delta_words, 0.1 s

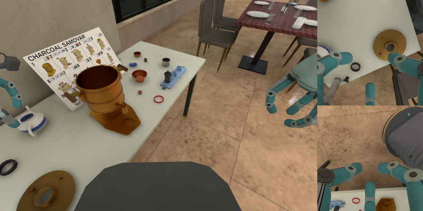R 303 262 215, 0 100 0, -92 0 -40, 31, tips 0 -23 147, 20 11 147, -21 12 147. L -372 269 212, 1 100 0, 86 -1 -51, 64, tips 0 40 146, 35 -20 146, -34 -20 146. Base. Camera 570, 0 74 67, 100 0 0

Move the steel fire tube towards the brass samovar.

R right 0 open 1t500500500i500500500m500500500 L left 61 down 7 away 6 ccw 9t500500500i500500500m500500500 B500500500
